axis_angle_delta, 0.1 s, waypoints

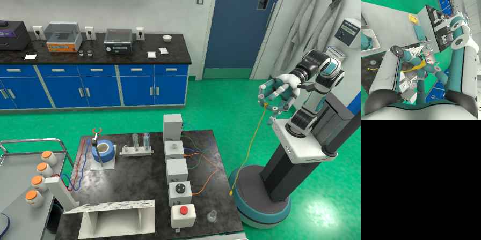R 629 329 852, 78 40 -48, 46 -89 0, 10, tips 0 -13 132, 89 -29 145, 8 10 132, -8 10 132, -89 -29 145. Base. Camera 1031 849 1330, -14 -69 -71, -99 12 8

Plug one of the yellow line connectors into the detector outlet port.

position: 0.0 0.0 -10.0; rotation: -0.47 0.88 0.00 13.0; gripper: 0.0; thumb: 0.0 0.7 -0.5; index: 0.0 0.0 0.0; middle: -0.1 -0.6 -0.4; ring: 0.1 -0.6 -0.4; little: 0.0 0.0 0.0
base: 0.0 0.1 0.0
